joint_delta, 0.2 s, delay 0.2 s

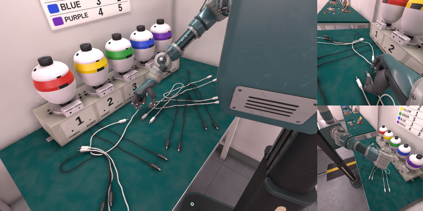R joints 70 67 -114 107 -60 15 157, 404 -153 48, -26 39 -88, 83 56 0, 15, tips 17 26 106, 18 68 108, 6 44 74, -10 40 66, -21 39 59. Torso joints 772. Base. Camera 92 348 538, 34 -70 -62, -91 -41 -3

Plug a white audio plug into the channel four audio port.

R486471454473572409455501t499499500i500500500m500500500r500500500l500500500 B500500500
